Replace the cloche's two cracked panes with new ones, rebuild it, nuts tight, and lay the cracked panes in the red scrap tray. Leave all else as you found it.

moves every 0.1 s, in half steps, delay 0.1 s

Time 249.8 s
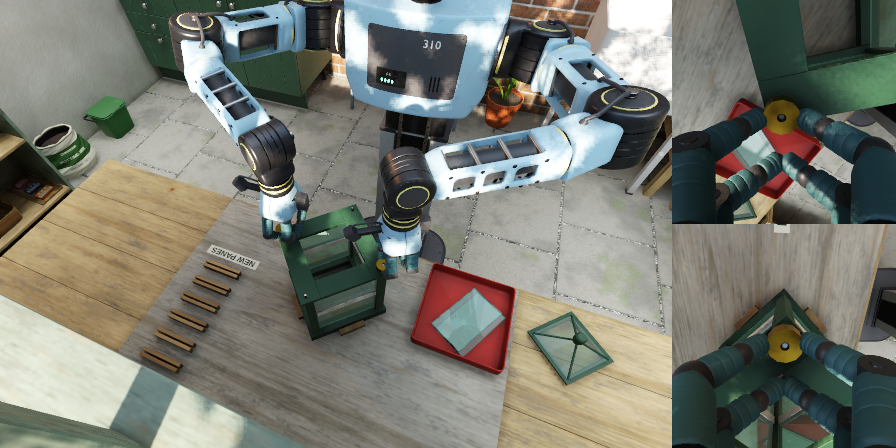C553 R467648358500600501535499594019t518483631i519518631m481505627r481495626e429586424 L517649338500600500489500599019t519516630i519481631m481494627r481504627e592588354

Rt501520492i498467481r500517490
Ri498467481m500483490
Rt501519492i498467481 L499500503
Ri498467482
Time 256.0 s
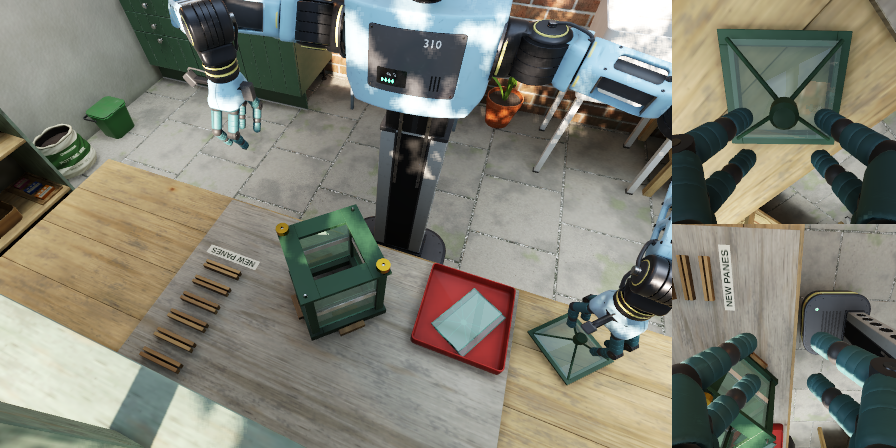C553 R443623404500600501536499593039t518473631i519527631m481527631r481473631e415589471 L617688315500600500463500593045t518530631i519469631m481470631r481530631e646602379

hold
hold
hold
Lt500494500i500506500m500506500r500494500
Lt500488500i500512500m500512500r500488500
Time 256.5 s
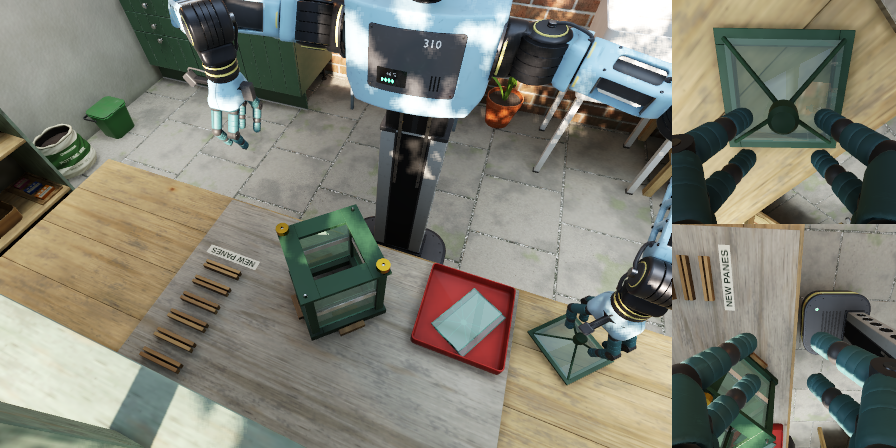C553 R443623404500600501536499593039t518473631i519527631m481527631r481473631e415589471 L616688315500600500463500593043t518529631i519470631m481470631r481530631e646602379

Lt500488500i500512500m500512500r500488500
Lt500488500i500512500m500513500r500488500
Lt500498499i500503499m500504499r500496499
Lt500493497i500511496m500511496r500489496
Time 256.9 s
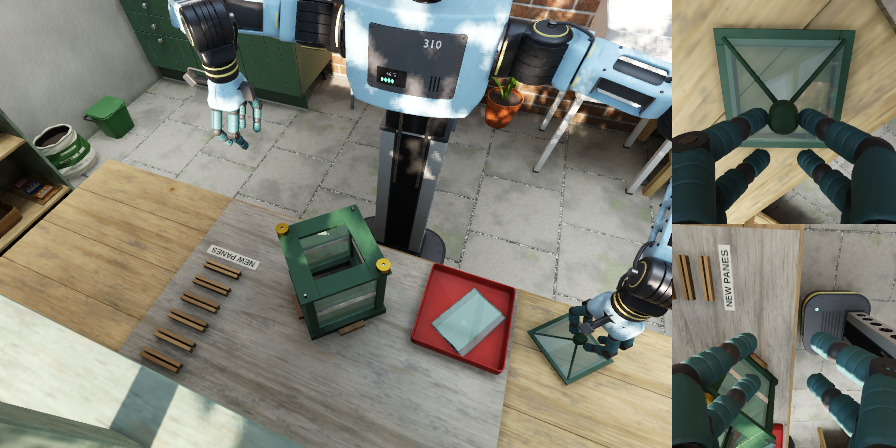C553 R443623404500600501536499593039t518473631i519527631m481527631r481473631e415589471 L616688315500600500463500593019t518517631i519482631m481484631r481517631e646602379

Lt500488495i500519492m500517492r500483492
Lt500485494i500523490m500521490r500479490
hold
Lt500485494i500523490r500489495
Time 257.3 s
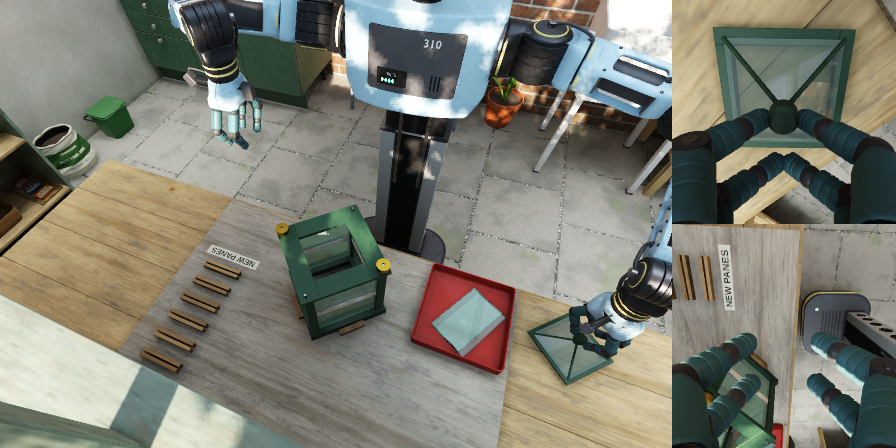C553 R443623403500600501536499593039t518473631i519527631m481527631r481473631e415589471 L616688315500600500463500593016t518515630i519484630m481494626r481506626e646602379

L501492502m500511495r500489495
L499478503
L497462502
L491442505
L483426507
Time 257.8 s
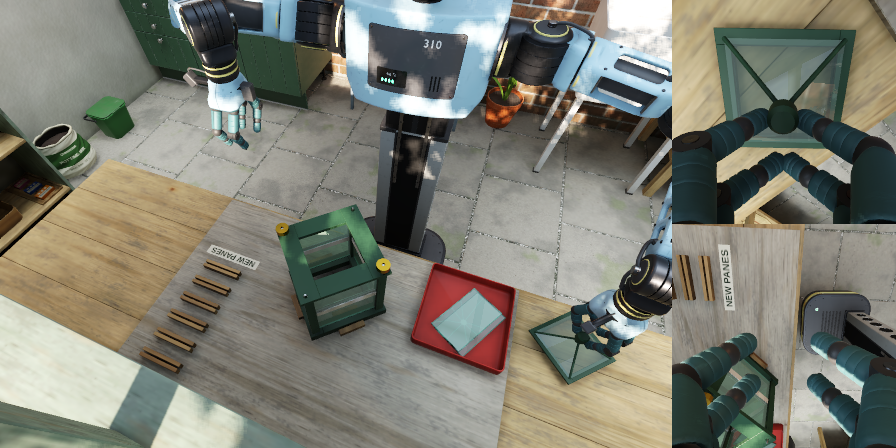C553 R443623403500600501536499593039t518473631i519527631m481527631r481473631e415589471 L616684315500600500463500593016t518515630i519483630m481494627r481506627e646601380

L469416511
L454410516
L426408525
L399406534
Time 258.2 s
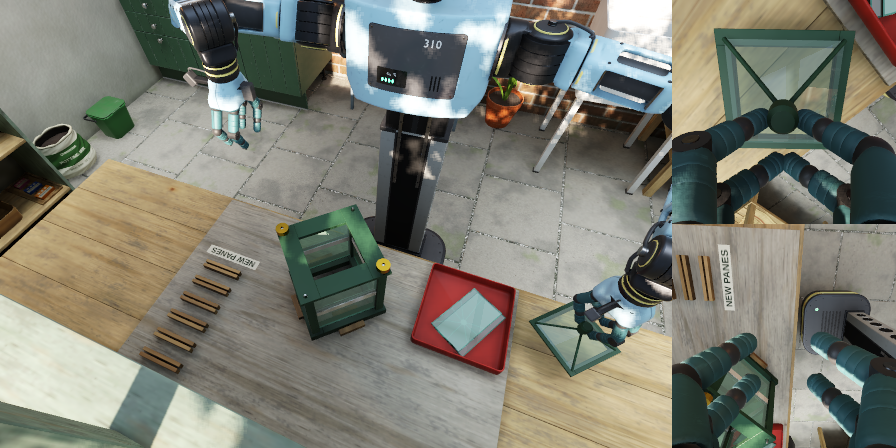C553 R443623404500600501536499593039t518473631i519527631m481527631r481473631e415589471 L610672317500600500463500593016t518515630i519483630m481494627r481506627e648599381

L377402540
L366402544
L362402546e459468457
L360402545
